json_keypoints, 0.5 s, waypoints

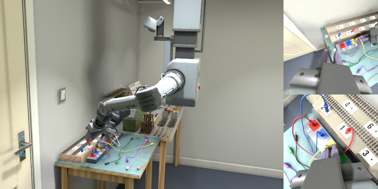R 504 100 53, 23 49 -84, 87 -48 -4, 10. L 468 339 197, 56 -31 -77, -49 -87 0, 22. Base. Camera -160 1652 735, 24 -95 -20, -97 -25 3
{"right": {"points": [476.1, 41.2, 153.9, 490.9, 107.1, 53.6, 517.5, 92.3, 52.4]}, "left": {"points": [401.2, 376.5, 288.8, 458.0, 320.6, 196.6, 478.7, 357.6, 196.7]}, "base": [0.0, 0.0, 0.000]}

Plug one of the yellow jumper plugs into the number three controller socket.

{"right": {"points": [473.1, 40.0, 141.2, 491.2, 101.1, 39.1, 508.9, 91.2, 38.3]}, "left": {"points": [399.7, 376.2, 288.1, 456.3, 320.2, 195.8, 477.0, 357.2, 195.8]}, "base": [-0.1, 0.2, 0.000]}
